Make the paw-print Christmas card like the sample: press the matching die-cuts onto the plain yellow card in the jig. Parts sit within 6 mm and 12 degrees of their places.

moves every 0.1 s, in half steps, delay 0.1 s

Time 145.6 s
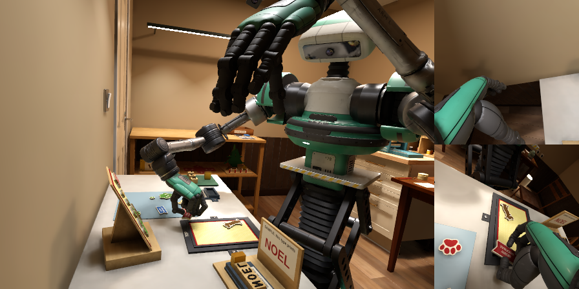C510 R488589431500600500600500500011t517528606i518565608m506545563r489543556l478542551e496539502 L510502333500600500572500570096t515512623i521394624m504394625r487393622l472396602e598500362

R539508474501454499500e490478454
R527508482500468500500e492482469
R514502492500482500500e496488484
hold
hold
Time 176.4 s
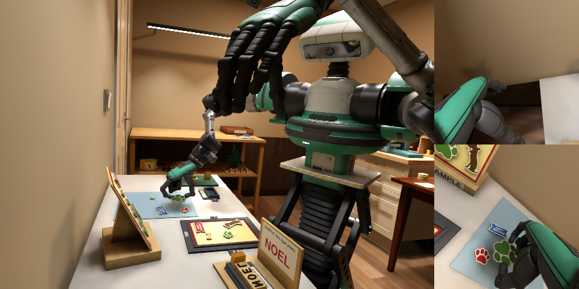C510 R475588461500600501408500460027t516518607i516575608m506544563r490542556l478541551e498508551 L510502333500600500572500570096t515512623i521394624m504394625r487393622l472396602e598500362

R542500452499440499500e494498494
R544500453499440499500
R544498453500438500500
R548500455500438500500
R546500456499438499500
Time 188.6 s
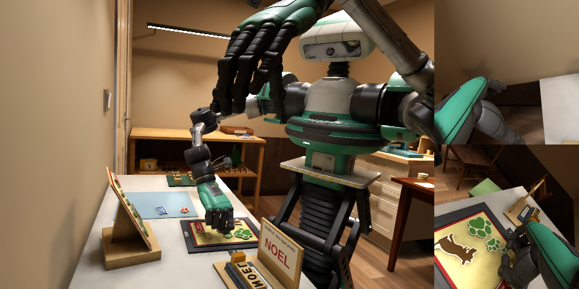C510 R508590417500600500561500420004t518533606i518560608m506544564r490542557l478541552e488524516 L510502333500600500572500570096t515512623i521394624m504394625r487393622l472396602e598500362

R500500500500496500500r500500501
R496502498500480500500
R494504497500466500500
R496506496500470500500
R497510497500482500500
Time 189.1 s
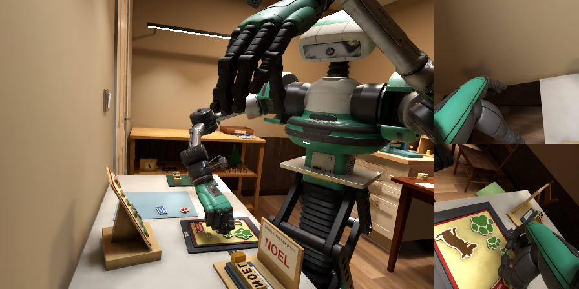C510 R507591416500600500573500431004t518533607i518560608m506544566r490542559l479541553e488525512 L510502333500600500572500570096t515512623i521394624m504394625r487393622l472396602e598500362

R499512499500492500500
R501514501
R501512501
R500510500
hold
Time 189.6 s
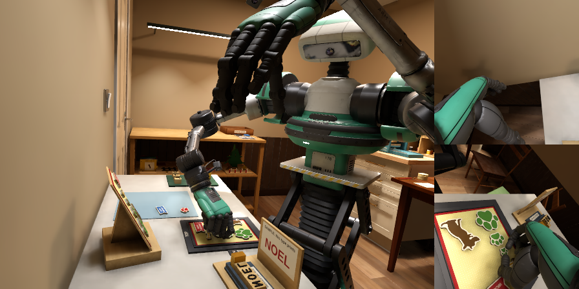C510 R507594416500600500576500436004t518533606i518560608m506544566r490542559l479541553e489526510 L510502333500600500572500570096t515512623i521394624m504394625r487393622l472396602e598500362

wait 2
Rt500501500i500499500
R500502503t500499500i500501500
Rt500498500i500502500
Rt500497501i500503500
Rt500497500i500503500
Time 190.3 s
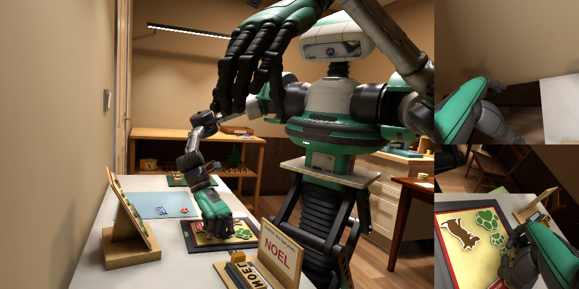C510 R507594416500600500576500436006t518532606i518561608m506544566r490542559l479541553e489527510 L510502333500600500572500570096t515512623i521394624m504394625r487393622l472396602e598500362

R500500500t500493502i499506500m500500501r500500501l500500501
Rt499492502m500499504r500498503l500500503
Rt499493501m500499505r500499505
Rt498495500m500500505r500499505l500500503
Rm500500504r500500504
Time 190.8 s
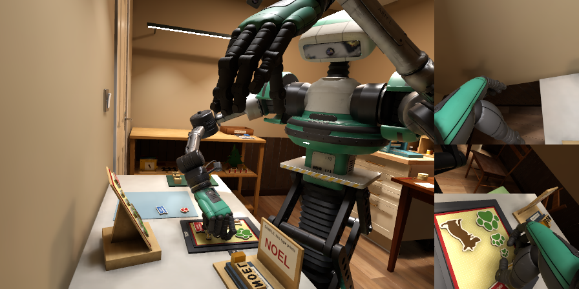C510 R507594416500600500576500435016t518524607i517567608m506543571r490541563l478540556e489527510 L511502333500600500572500570096t515512623i521394624m504394625r487393622l472396602e598500362

R497494500t498498500l500500502
R497488503
R490488512
R482492525t500503500l501499501
R485498522
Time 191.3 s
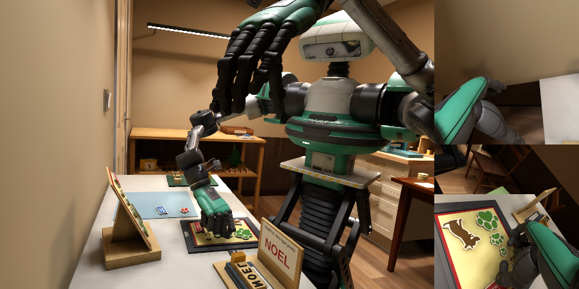C510 R505592418500600500576500435018t516522607i517567608m506543574r490541566l478540558e489525513 L510502333500600500572500570096t515512623i521394624m504394625r487393622l472396602e598500362

R493504513t501503500
R497512503
R500514500
R500510500
hold
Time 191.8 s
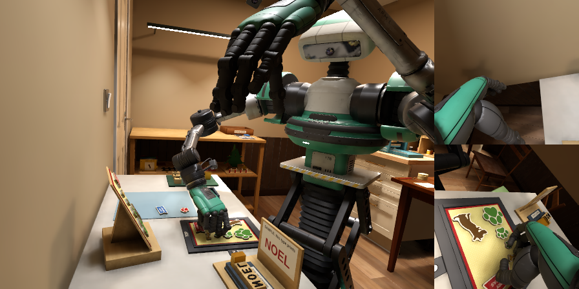C510 R504594420500600500576500436014t517526607i518566607m506543574r490541566l479539559e489526514 L510502333500600500572500570096t515512623i521394624m504394625r487393622l472396602e598500362

R499496501i499502502e496492498
R499486501
R500488500
hold
Ri500499499
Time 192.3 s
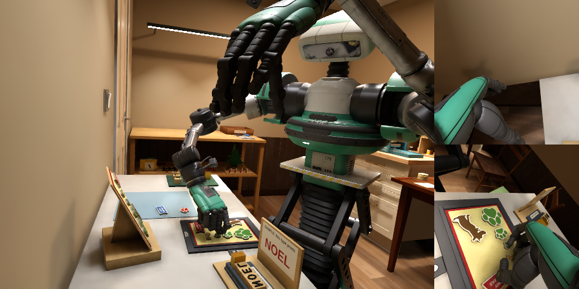C510 R503592420500600500576500435015t517526607i517568608m506543574r490541566l479539559e488524514 L510503333500600500572500570096t515512623i521394624m504394625r487393622l472396602e598500362

hold
R499488499t500498500i500502500
R492440491t499492501i499508500
R482396481t498489504i498513504
R472412471t497486509i499511507
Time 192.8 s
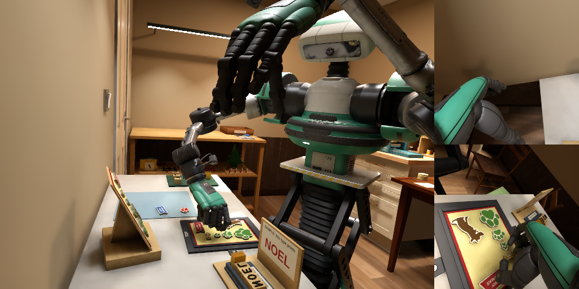C510 R502584419500600500576500435022t517521607i517573608m506543574r490541566l479539559e487521514 L510502333500600500572500570096t515512623i521394624m504394625r487393622l472396602e598500362

R467450462i499508507
R462460457t498495504i499504504
R462448457t500499501e493480455
R468446467i500501501
R478454477500500500500t501500500
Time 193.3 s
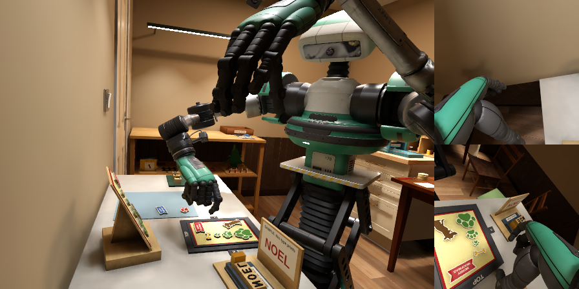C510 R493568409500600500576500436039t514509616i515584616m506543574r490541566l479539559e485517503 L510503333500600500572500570096t515512623i521394624m504394625r487393622l472396602e598500362

R489474488
R497490497
hold
hold
hold
hold
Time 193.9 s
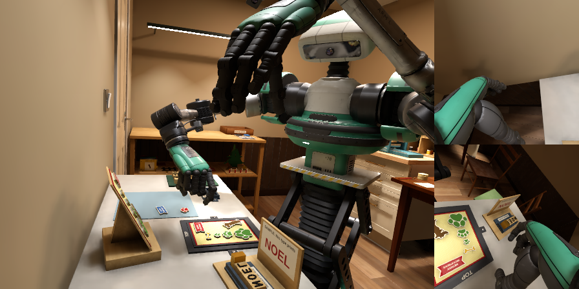C510 R491563407500600500576500436039t515510616i515584617m506543574r490541566l479539559e485516501 L510502333500600500572500570096t515512623i521394624m504394625r487393622l472396602e598500362

R504518507500494500500t501505492i501495492
R507538516500488500500t501511491i501489491
R511560526500482500500t500503499i500499500
R515572533500476500500t500502500i500498500m500500499r500500499l500500499
R516558534500474500500t500501497i500498497m500500501r500499500l500500501
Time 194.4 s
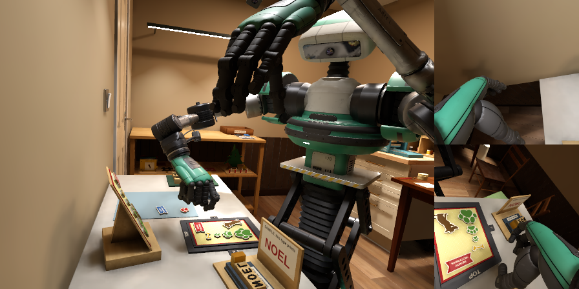C510 R493575412500600500584500446030t516516611i515579612m506544574r490541566l479539559e486520503 L510502333500600500572500570096t515512623i521394624m504394625r487393622l472396602e598500362

R516542534500474500500t501501496i501498495m500500501
R513556529500480500500t500501497i500499497r500500501e504512504
R511578520500486500500t500502499i500499499
R504556510500492500500t500503499i500496499m500500499r500501499l500500499
R501520504t500501500i500498500m499500500r500500499
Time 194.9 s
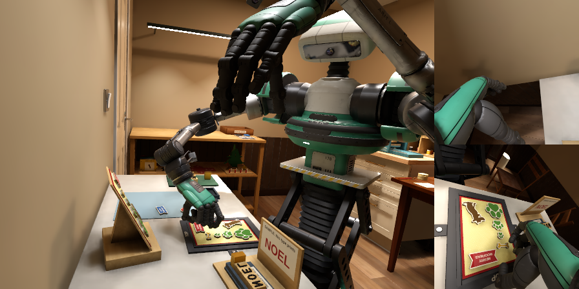C510 R496590418500600500592500460025t516519606i516575607m506543574r490540566l479539560e488524504 L510502333500600500572500570096t515512623i521394624m504394625r487393622l472396602e598500362

Rm500500499
Rt500503500i500498500m500500499r500500499l501500499
Rt500499500i500500501m501500500r500500501l501500501
Rt500502500i500498500r500501500l501500500
R499504499t500499500i500499500m500500501r500500501l500500501
R496512498t500502500i500497499m500500499r500500499l500500499
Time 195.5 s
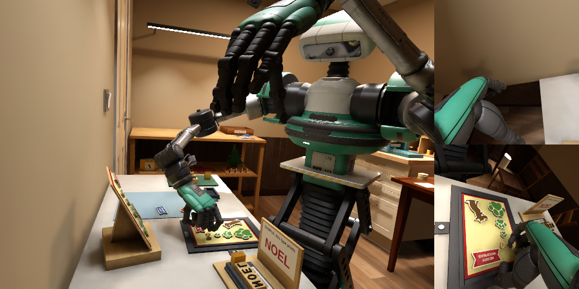C510 R496591418500600500592500461022t516521606i517572607m507543574r490541566l479539559e488525504 L510502333500600500572500570096t515512623i521394624m504394625r487393622l472396602e598500362

R497516500t501500500i500501500m499500500r500500501l500499500
R500518500
R500514500m500500501l500500501
R500508500
R499500501
